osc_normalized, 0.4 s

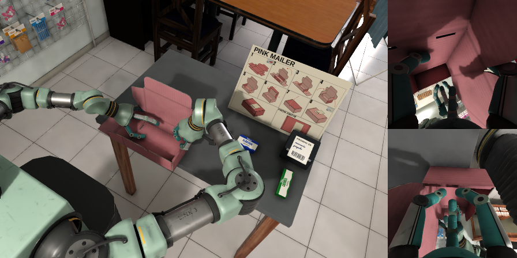R 547 -125 900, 1 34 -94, -90 41 14, 18, tips 0 -22 151, 17 5 149, -9 5 146. L 569 44 853, 46 -69 -56, 82 57 -2, 104, tips 0 62 147, 48 -28 146, -54 -31 147. Base. Camera 30 -412 1753, 55 26 -80, 51 -86 7

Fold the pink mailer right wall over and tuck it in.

[-0.053, 0.206, -0.026, -0.005, -0.334, 0.262, 0.91, 0.000, 0.070, -0.028, -0.034, -0.001, -0.009, 0.000, 0.000, 0.000, -0.002, -0.001, 0.002, 0.000, 0.000, 0.000, -0.85, 0.000, 0.000, 0.000, 0.000, 0.000, 0.000, 0.000, 0.000, 0.000, 0.000, 0.000, 0.000]
